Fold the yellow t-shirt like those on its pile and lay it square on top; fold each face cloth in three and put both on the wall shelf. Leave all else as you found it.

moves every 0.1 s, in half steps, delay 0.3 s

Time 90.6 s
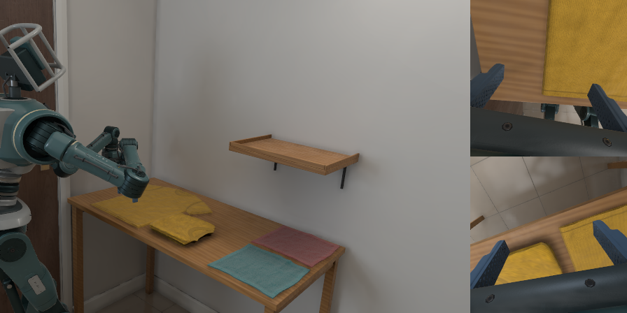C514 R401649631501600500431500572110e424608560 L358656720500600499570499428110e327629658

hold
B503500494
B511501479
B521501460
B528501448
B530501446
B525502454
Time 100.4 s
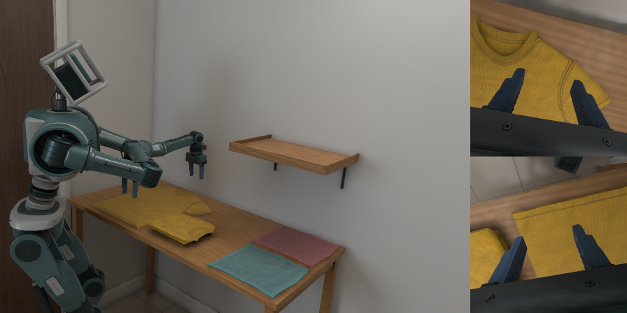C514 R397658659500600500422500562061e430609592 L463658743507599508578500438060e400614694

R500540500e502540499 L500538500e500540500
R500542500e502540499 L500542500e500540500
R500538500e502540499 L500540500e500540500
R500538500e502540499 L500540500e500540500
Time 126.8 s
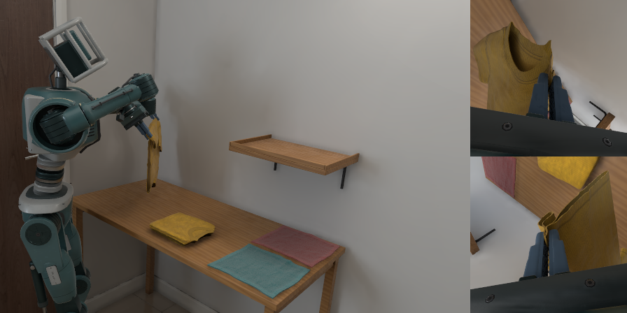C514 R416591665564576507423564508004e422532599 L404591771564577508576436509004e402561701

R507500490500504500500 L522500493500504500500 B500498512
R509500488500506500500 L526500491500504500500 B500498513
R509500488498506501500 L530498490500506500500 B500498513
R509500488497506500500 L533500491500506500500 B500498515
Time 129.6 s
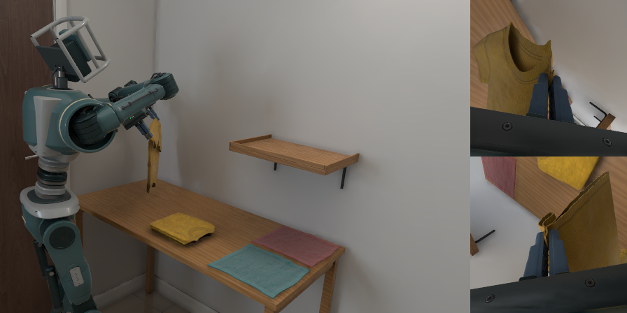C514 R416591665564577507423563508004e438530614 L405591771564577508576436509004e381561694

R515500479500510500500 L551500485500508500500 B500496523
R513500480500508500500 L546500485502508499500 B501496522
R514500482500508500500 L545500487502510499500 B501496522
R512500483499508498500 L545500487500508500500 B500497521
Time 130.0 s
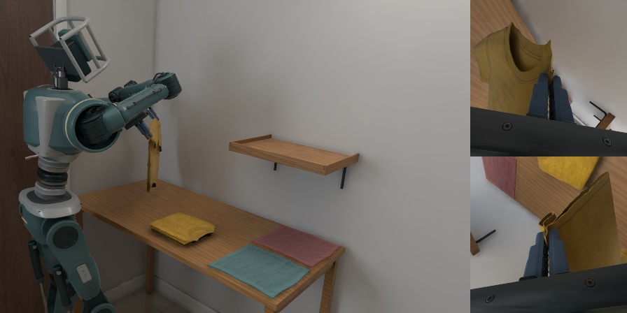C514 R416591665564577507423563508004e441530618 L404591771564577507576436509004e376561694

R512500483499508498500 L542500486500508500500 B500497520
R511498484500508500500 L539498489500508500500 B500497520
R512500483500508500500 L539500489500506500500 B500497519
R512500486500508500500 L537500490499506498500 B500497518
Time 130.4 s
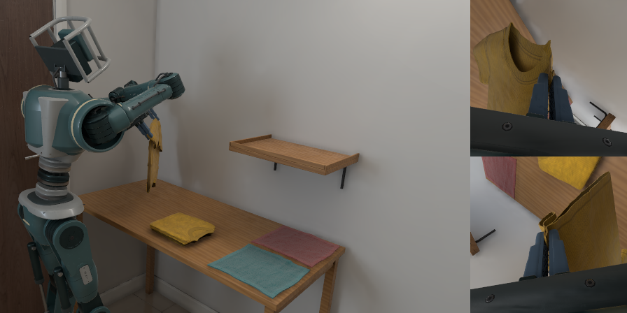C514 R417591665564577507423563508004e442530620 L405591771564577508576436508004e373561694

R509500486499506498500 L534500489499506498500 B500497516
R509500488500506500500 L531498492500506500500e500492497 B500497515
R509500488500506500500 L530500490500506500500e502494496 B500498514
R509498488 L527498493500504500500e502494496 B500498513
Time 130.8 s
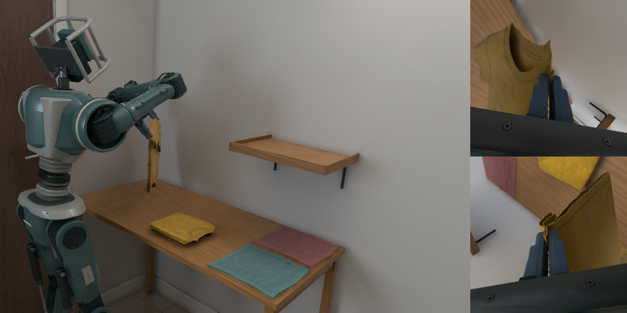C514 R416591665564577507423563508004e444530623 L404591771564577508576436509004e369561693

R506498491499504498500 L522500493500504500500 B500498512
R506502491500504500500 L520500493500504500500 B500498510
R507502492500504500500 L521500495500504500500 B501499509
R505500494500504500500 L518498497 B501499508
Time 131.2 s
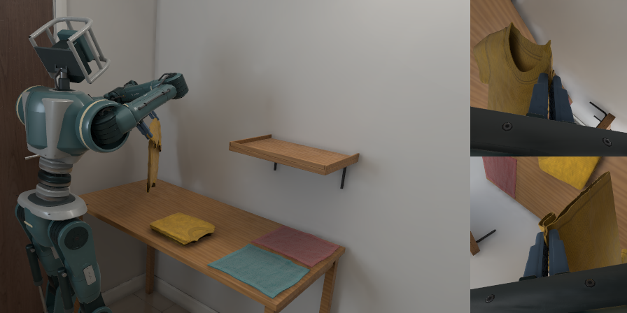C514 R416590665564577507423563508004e445530626 L404591772564577508576436509004e366560693

R504500495 L513500498502502499500 B500499506
L508500497 B500499505
R502498496 L506500495 B500499503
L504500499 B500500502
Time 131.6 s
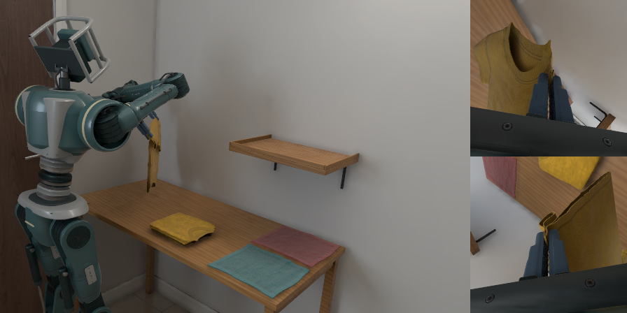C514 R416591665564577507423563508004e446530627 L404591772563577508576436509004e365560694

hold
hold
hold
hold
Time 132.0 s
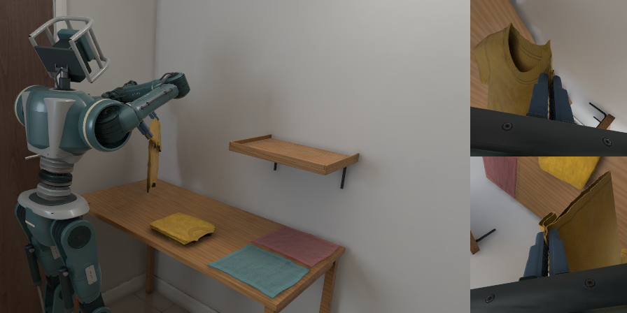C514 R416591665564577507423563508004e446530627 L404591771564577508576436509004e364560693

hold
hold
hold
hold
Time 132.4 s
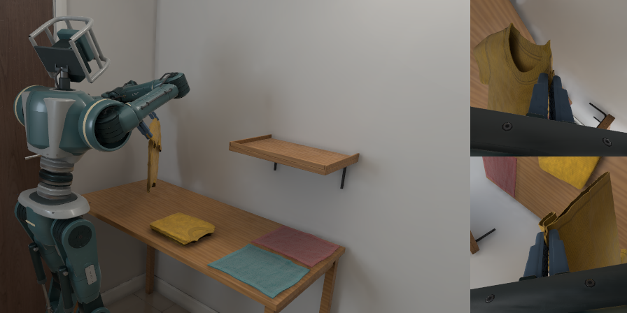C514 R416591665564577508423563508004e446530627 L404591772564577508576436509004e364560693

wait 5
Le498520504
Le498536507
Re500498500 Le492540509
Le490538510
Le487540512
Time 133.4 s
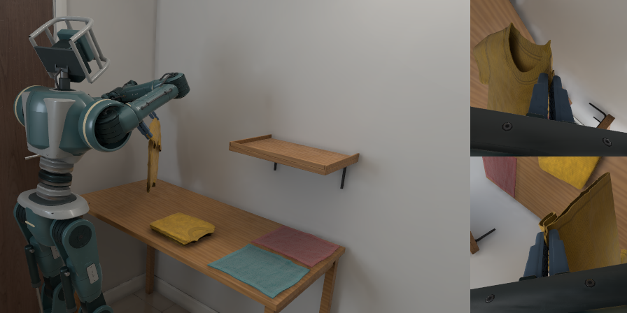C514 R416591665564577508423563508004e446530627 L404591772564577508576436509004e364561694

Le484540512
Le481538514
L500500500e479536515
Le476534515
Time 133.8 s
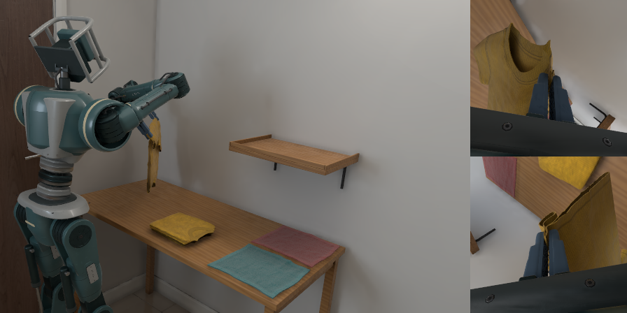C514 R416591665564576508423564508004e446530627 L404591772564577508576436509004e362570696

Le475532516
Le472528519
L500500500e468526521
Le469522518
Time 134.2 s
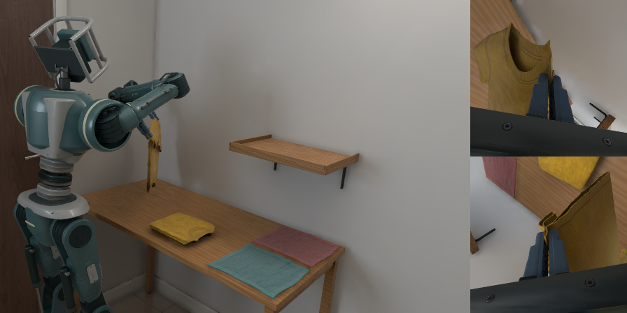C514 R416591665564577508423564508004e446530627 L404591772564577508576436509004e358577699

Le467520519
L502498499502500499500e465520521
Le464518519
Le461512521
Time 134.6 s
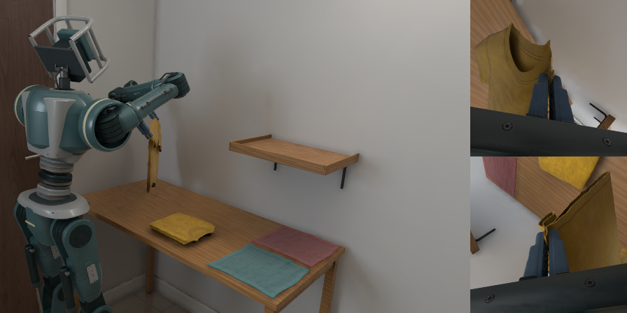C514 R416591665564576508423564508004e446530627 L404591772564577508576436509004e352583703

R506500501 L500502503499500498500
R514504505502498499500e503490490 L498504507499498498500e478502511
R521504512503496498500e501480484 L497502510498494497500
R527502520503494498500e498472481 L492500516500490497500
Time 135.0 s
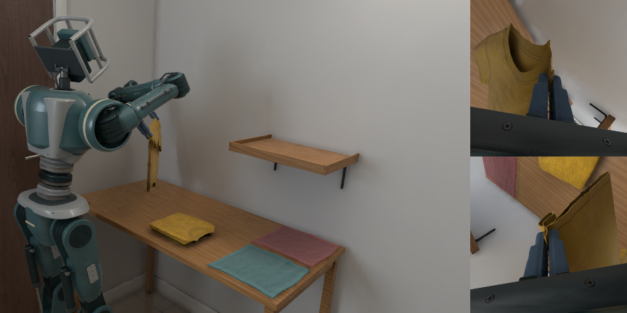C514 R416591665564576508423564508004e446530627 L404591772564577509576436509004e344586707

R533502528503492498500e501472477 L490500520501488494500
R542502533505488496500e506482478 L488500524501486494500
R548502541506486495500e517498480 L486502525501482494500
R556502548506484495500e524508482 L486502528502480493500
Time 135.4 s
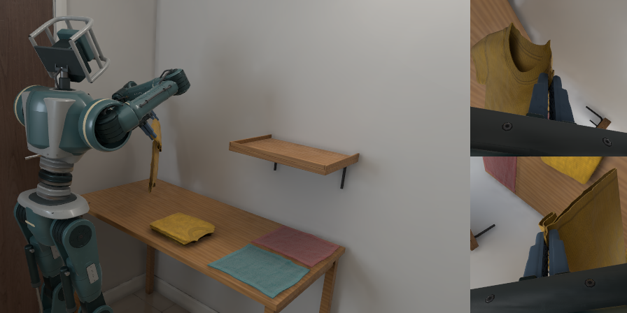C514 R421591668565575511424565506004e446526625 L403591774565575511574434513004e341587708

R559504553506484495500e524512482 L485504531502478493500
R559504556508484494500 L484502529502478493500
R558502559508484494500 L485502526502478493500
R558502559509482496500 L485502526504478495500
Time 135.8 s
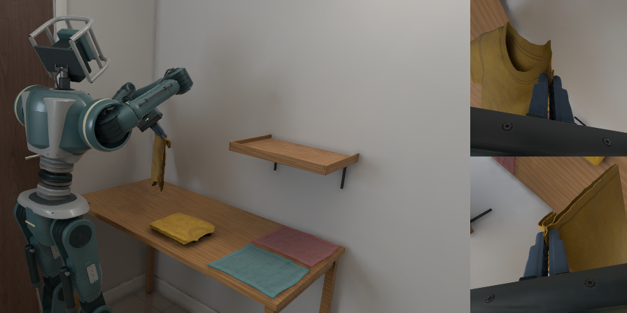C514 R432592677566573520426567501004e449525621 L400592780566572520569431522004e340589708

R558504559508482497500 L488502524505478494500
R558504562509482496500 L488502521505478494500
R556502563510484497500 L488502521502478493500
R554502567510484497500 L488502521502478493500
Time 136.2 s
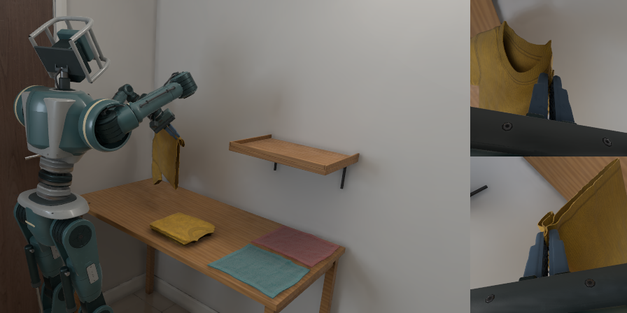C514 R445592689565569532428570496004e454528617 L397592785565569532562428531004e339592707

R554502567509482498500 L492504519505478494500
R553502568510482497500 L493502518505478494500
R553502568512482499500 L492502516505478494500
R551502569512484499500 L494502515505480494500
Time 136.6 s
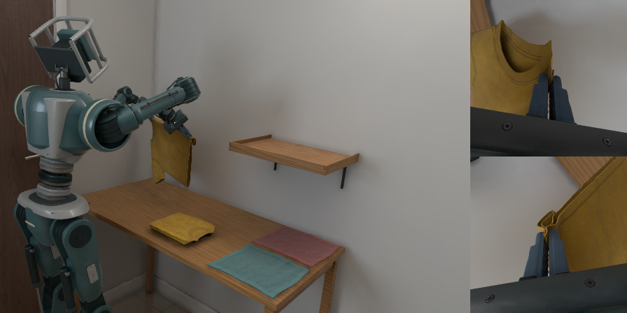C514 R457593702562565543431572492004e458532616 L395593790562565544553424538004e339596706

R547502567510484500500 L494502512505480496500
R540502560507486500500 L496502511505482496500
R533502551507488500500 L496500508505486496500
R525502544507490500500 L498500507503488498500
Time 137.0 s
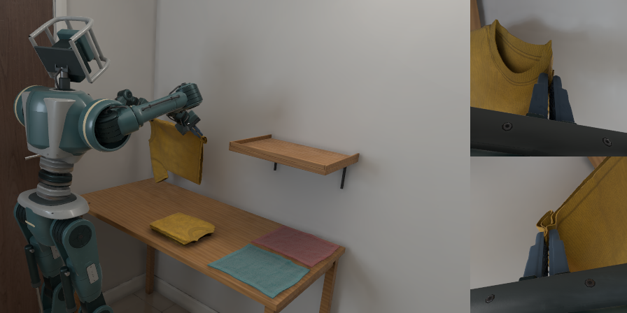C514 R469593716557561555433573488004e460538617 L393593793557561556543420542004e339600704

R519500533506492501500 L499500506502490499500
R513500525504494499500 L500502503502492499500
R507502512503496500500 L497504500
R497506500500498500500 L494508495
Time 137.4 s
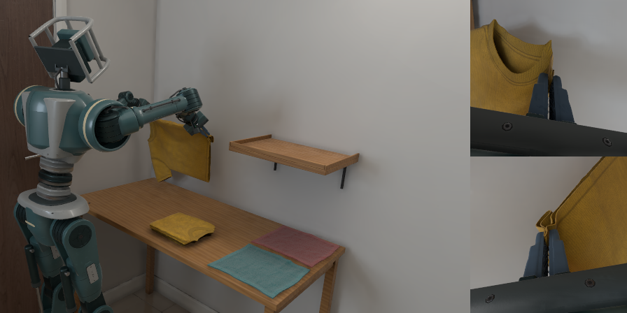C514 R475594726553558562434574486004e460543620 L393593795552558563537419544004e340602702

R492512489498498501500 L490512490498500501500
R487516482496498501500 L488516484
R485522479496498501500 L485522479497500502500
R482526476494498499500 L482526476494500502500
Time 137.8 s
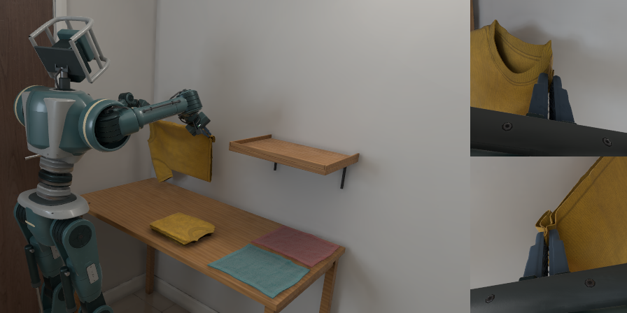C514 R476595728551558564435574485004e460544620 L392595795551558564536418545004e340603701

R479532471493498500500 L479532471494500502500
R475536466491496502500 L475536466495500504500
R473540463491496502500 L474540465495500504500
R473540463493496500500 L474540465495500504500
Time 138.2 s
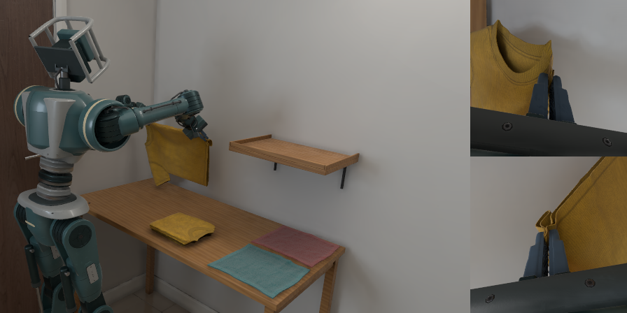C514 R473600723550560563435574481004e461544619 L388599790550560563537420547004e339608698

R471540464493496500500e504500495 L474540465495500504500
R472538466493498500500 L474538465494500505500
R473538463490498500500 L474540465494500505500
R473540463490496500500 L472540466495500504500
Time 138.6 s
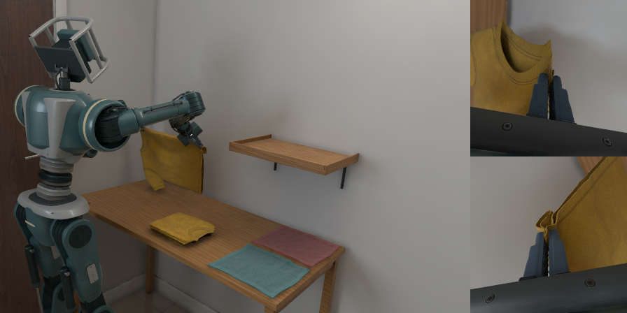C514 R467608716547564561435572476004e463545616 L383608783548563561539423550004e336616693

R473540463491496502500 L472540466495498504500
R474540465493496500500 L474540465494498505500
R474540465493496500500e510520493 L473540463494500505500
R472538466491496502500e511524492 L472538466495500504500
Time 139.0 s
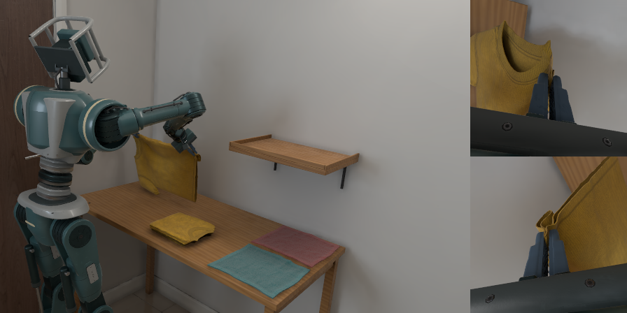C514 R461616709546567558435570470004e464546615 L377616775546567558542426552004e333623687

R473538463491496502500e508520494 L474540465495500504500
R471538464493496500500e503514500 L474540465494500505500
R473540463493496500500 L473540463494500505500
R472538466491496502500 L474538465495500504500e473522470
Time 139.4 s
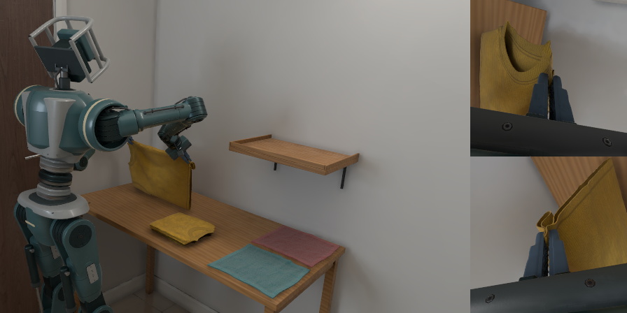C514 R455624701544571555435567464004e465550614 L371624768544570556544429555004e329629680

R475538466491496502500 L475538466495500504500
R477532469494496502500 L477534472495500504500
R481526474496496501500 L481528477495500504500
R485522479496498501500 L486522481
